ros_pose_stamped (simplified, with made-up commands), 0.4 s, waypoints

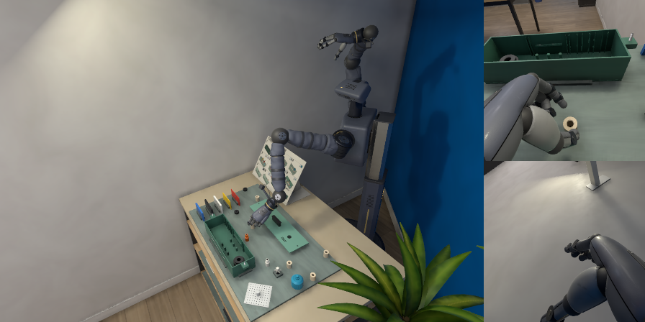R 222 8 826, 68 7 -73, 59 54 60, 96, tips 15 -12 123, 21 106 124, 4 106 125, -13 107 122, -28 104 102. L 407 632 69, 49 -10 -86, -20 -98 0, 23, tips 15 -20 124, 15 -73 125, 6 -44 75, -10 -40 66, -21 -39 60. Base. Camera -243 1629 1219, 47 -70 -53, -86 -51 -10
right_pose: {position: {x: 0.2218, y: 0.0082, z: 0.8257}, orientation: {x: 0.434, y: 0.822, z: 0.205, w: 0.305}}
right_gripper: {position: 0.0960}
right_thumb: {thumb_x: 0.0149, thumb_y: -0.0120, thumb_z: 0.1231}
right_index: {index_x: 0.0211, index_y: 0.1056, index_z: 0.1242}
right_middle: {middle_x: 0.0039, middle_y: 0.1063, middle_z: 0.1253}
right_ring: {ring_x: -0.0125, ring_y: 0.1067, ring_z: 0.1216}
right_little: {little_x: -0.0281, little_y: 0.1044, little_z: 0.1022}
left_pose: {position: {x: 0.4067, y: 0.6324, z: 0.0688}, orientation: {x: 0.960, y: -0.099, z: 0.259, w: 0.026}}
left_gripper: {position: 0.0227}
left_thumb: {thumb_x: 0.0152, thumb_y: -0.0204, thumb_z: 0.1242}
left_index: {index_x: 0.0149, index_y: -0.0727, index_z: 0.1249}
left_middle: {middle_x: 0.0061, middle_y: -0.0435, middle_z: 0.0746}
left_ring: {ring_x: -0.0099, ring_y: -0.0402, ring_z: 0.0664}
left_little: {little_x: -0.0215, little_y: -0.0387, little_z: 0.0599}
base: {forward: 0.0000, left: 0.0000, turn_left: 0.000}

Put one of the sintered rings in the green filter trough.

right_pose: {position: {x: 0.2221, y: 0.0080, z: 0.8257}, orientation: {x: 0.434, y: 0.822, z: 0.205, w: 0.305}}
left_pose: {position: {x: 0.4088, y: 0.6308, z: 0.0415}, orientation: {x: 0.961, y: -0.100, z: 0.255, w: 0.025}}
left_gripper: {position: 0.0175}
left_thumb: {thumb_x: 0.0152, thumb_y: -0.0249, thumb_z: 0.1242}
left_index: {index_x: 0.0149, index_y: -0.0697, index_z: 0.1249}
left_middle: {middle_x: 0.0060, middle_y: -0.0434, middle_z: 0.0739}
left_ring: {ring_x: -0.0099, ring_y: -0.0402, ring_z: 0.0666}
left_little: {little_x: -0.0208, little_y: -0.0391, little_z: 0.0593}
